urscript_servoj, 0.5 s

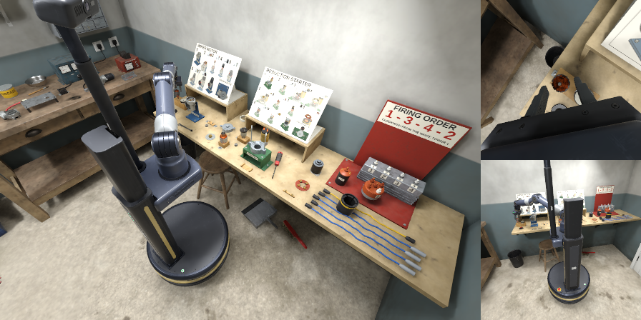R joints -50 74 22 1 60 -1, 548 588 947, 25 32 -92, 77 -63 -1, 53. Torso joints 537. Base. Camera -295 -733 1771, 53 44 -73, 64 -77 0
servoj([-0.8740, 1.2931, 0.3922, 0.0147, 1.0397, -0.0117])
rq_move(132)
set_torso([0.537])
set_base([0.000, 0.000, 0.0000])

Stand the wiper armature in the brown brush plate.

servoj([-0.8748, 1.3543, 0.3286, 0.0090, 1.0343, -0.0081])
rq_move(142)
